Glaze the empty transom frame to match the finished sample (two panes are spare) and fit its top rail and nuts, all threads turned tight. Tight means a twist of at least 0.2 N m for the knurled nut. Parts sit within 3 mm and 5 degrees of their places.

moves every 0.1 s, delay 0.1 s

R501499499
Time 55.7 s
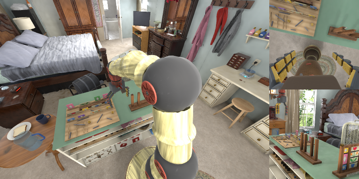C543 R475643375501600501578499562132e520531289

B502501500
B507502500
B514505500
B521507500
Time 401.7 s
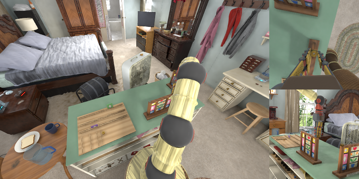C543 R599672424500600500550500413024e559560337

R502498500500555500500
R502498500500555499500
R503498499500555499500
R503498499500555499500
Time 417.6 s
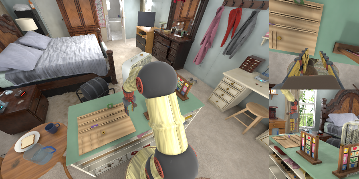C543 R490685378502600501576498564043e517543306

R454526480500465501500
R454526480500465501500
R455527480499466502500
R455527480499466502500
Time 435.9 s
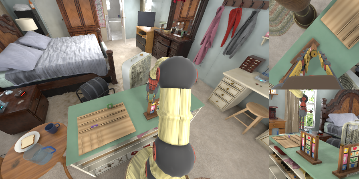C543 R538671398501600500406500535031e532542312

hold
hold
R500498498501512500500
R500498498500534500500
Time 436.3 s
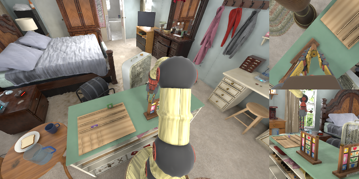C543 R538671398500600500407500536024e532542311

R500498498500549500500
R500498498500554500500
R500498498500555500500
R500498498500555500500
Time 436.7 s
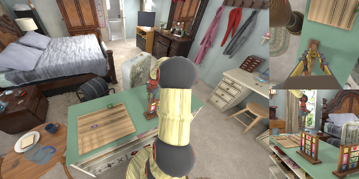C543 R537671398500600501444500583024e532542311

R500498498500555500500
R500498498500555500500
R500498498500555500500
R500498498500555500500
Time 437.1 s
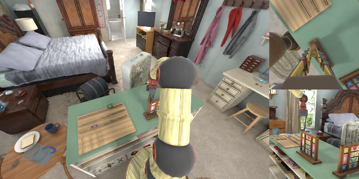C543 R537671398501600501522499598024e532542311

R500498498500555501500
R500498498500555501500
R500498498500555500500
R500498498499555500500
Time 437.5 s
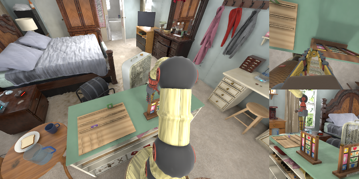C543 R537672398500600501586499551024e532542311

R500498498499555501500
R500498498500555501500
R500498498500555500500
R500498498500555500500
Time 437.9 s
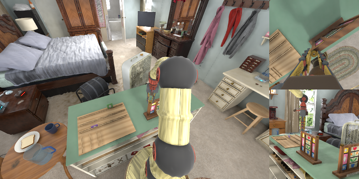C543 R538672398500600500596500473024e532542311

R500498499500555500500
R500498499500555500500
R500498499500555500500
R500498499500555500500
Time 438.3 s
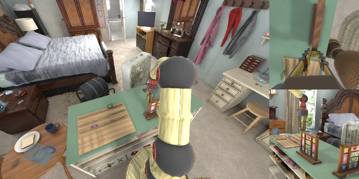C543 R538672398500600500547500412024e532542311

R500498499500555500500
R500499499500555500500
R500499499500555500500
R500499499500555500500
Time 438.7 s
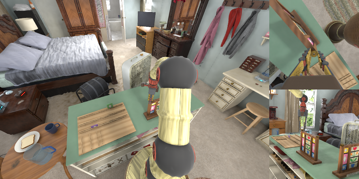C543 R538672398500600501469501405024e532542312

R500499499500555500500
R500499499500555500500
R500499499500543500500
R501499499500521500500
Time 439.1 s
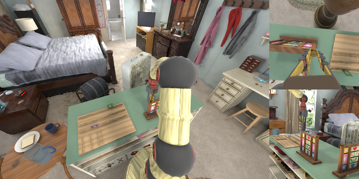C543 R538672399501600501410501457024e532542312

R501499499500506500500
hold
hold
R501498499500499500510
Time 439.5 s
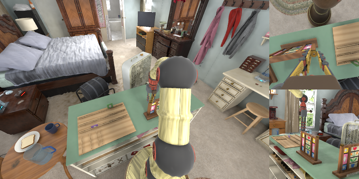C543 R538672398501600500403501475024e533542312

hold
hold
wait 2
R500499498
R499499498
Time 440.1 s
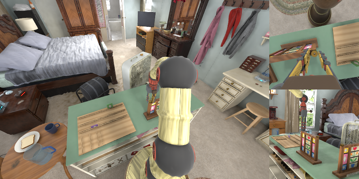C543 R538672399501600500403501475034e532542312

hold
R499498498500488500500
R500498498500466500500
R500498498500451500500
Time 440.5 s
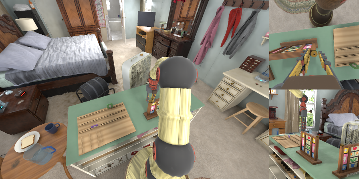C543 R537672398501600500407501463034e532542312

R500498499501446500500
R500499499501445500500
R500499498500445500500
R500498498500445500500
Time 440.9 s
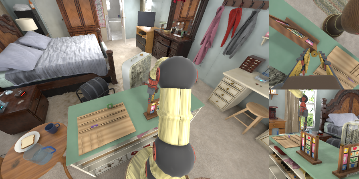C543 R538672398501600501462501408034e532542311

R500498499500445500500
R500498498500445500500
R500498498500445500500
R500498498500445500500
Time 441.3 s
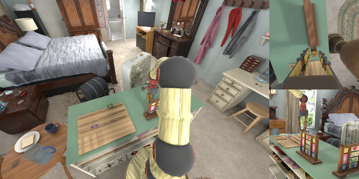C543 R537672398500600500540500409034e532542312

R500498499500445500500
R500499499501445500500
R500499499501445500500
R500498498500445500500
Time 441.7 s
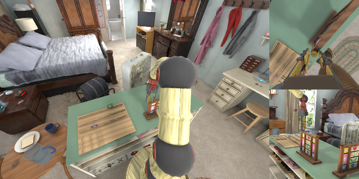C543 R538672398500600501594500466034e532542312

R500498498500445500500
R500498498500445500500
R500499498501445500500
R500498499501445500500
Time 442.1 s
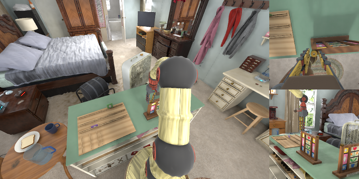C543 R538672398500600500589500545034e532542312

R500498498500446499500
R500498499500446499500
R499499499501445500500
R499498498501445500500
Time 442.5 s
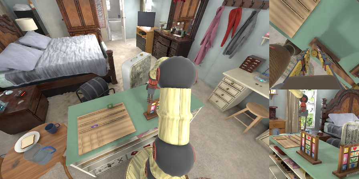C543 R538672398501600500529500596034e532542312

R500498498500445500500
R500498498500445500500
R500499499500445500500
R500498498500445500500
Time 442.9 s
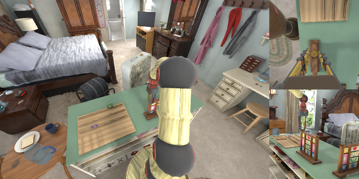C543 R538672398500600500451500587034e532542312

R500498498501445500500
R500498498501457500500
R500498498500479500500
R499498499
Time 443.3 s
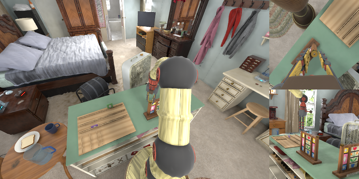C543 R538672398501600501407500537034e532542311

R499499499500500500500
hold
R500498498500500500466
hold
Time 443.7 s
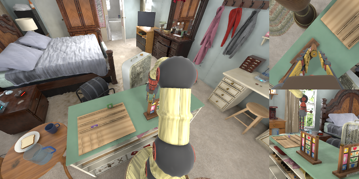C543 R537672398501600500406500535034e532542312

hold
hold
hold
hold
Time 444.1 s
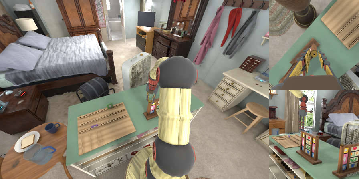C543 R537672398500600500406500535029e532542312

hold
hold
hold
hold
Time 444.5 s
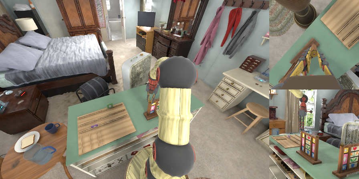C543 R537672398500600500406500535024e532542312

R500498499500512500500
R500498499500534500500
R500498499500549500500
R500498499500554500500
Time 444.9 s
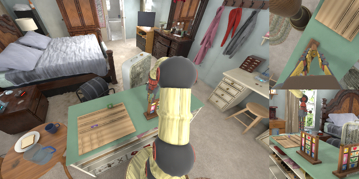C543 R537672398500600500422500563024e532542312

R500498499500555500500
R500499499500555500500
R500499499500555500500
R500499498500555500500
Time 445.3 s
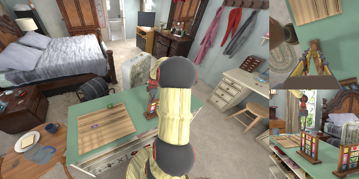C543 R537672399500600500492500600024e532542312

R500499498500555500500
R500499499500555500500
R500499498500555500500
R500499498500555500500
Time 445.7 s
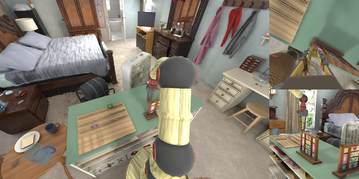C543 R537672399500600501566499575024e532542312

R500499498500555500500
R500499498500555500500
R500499498500555501500
R500499498500555501500
